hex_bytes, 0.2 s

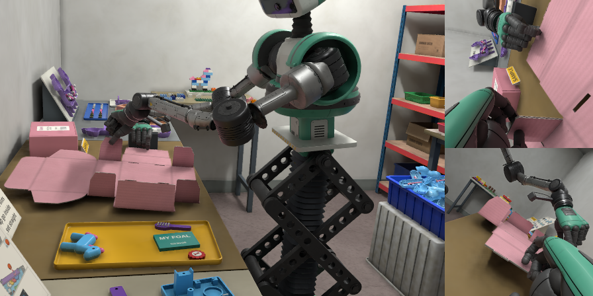R -241 462 1646, 11 84 -53, 18 -55 -82, 28, tips 16 17 106, 16 76 108, 6 44 74, -10 40 66, -21 39 59. L -338 391 1479, -63 77 -10, 17 1 -99, 0, tips 17 -38 107, 19 -51 109, 7 -45 63, -10 -44 56, -22 -42 51. Base. Camera 495, 2 25 97, 100 -6 0

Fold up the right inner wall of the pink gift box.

7FA823813800800800B488008008008008008008008008008008008008008008008017EC7FD800800800FFF800800800800800800800800800800800800800800800800800800
